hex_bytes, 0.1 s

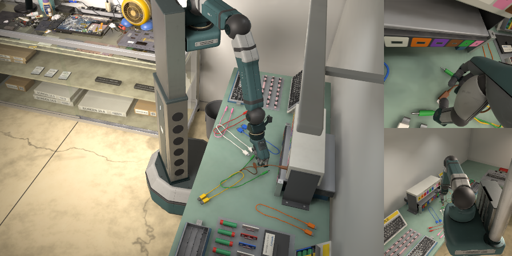R 297 1218 1074, -11 95 29, 37 31 -88, 17, tips 17 25 106, 17 69 107, 6 44 74. Base. Camera 1255, 0 69 72, 100 0 0

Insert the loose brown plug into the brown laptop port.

7E08017FC74B7236F8D3A800800800800800800800800800800800800
